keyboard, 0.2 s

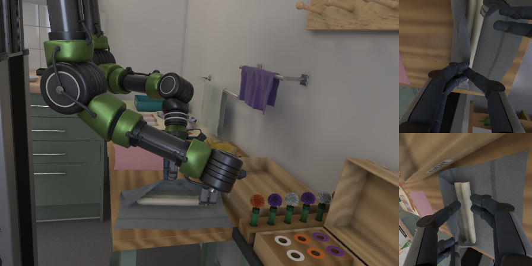R 57 397 787, -4 83 56, 6 56 -83, 17, tips 0 -17 145, 12 17 147, -12 16 147. L -43 362 805, -3 99 14, 20 14 -97, 0, tips 0 4 145, 12 -3 147, -12 -1 146. Camera 455, 3 28 96, 99 -10 0

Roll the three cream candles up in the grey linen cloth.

R> a1 w5 i1
